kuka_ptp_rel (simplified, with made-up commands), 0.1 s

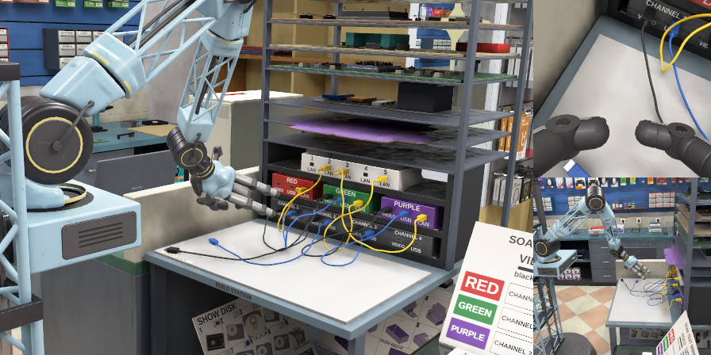R joints 10 48 37 128 31 -44 36, 710 219 105, 70 14 -70, 36 -92 17, 21, tips 0 -23 158, 30 125 157, 0 21 160, -30 125 157. Torso joints 629. Base. Camera -443 -998 579, 71 67 -23, 69 -72 3

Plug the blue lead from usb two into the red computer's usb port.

PTP_REL {A1 1.48, A2 0.14, A3 0.16, A4 0.52, A5 -3.39, A6 2.36, A7 -0.91}
GRIP(21.3)
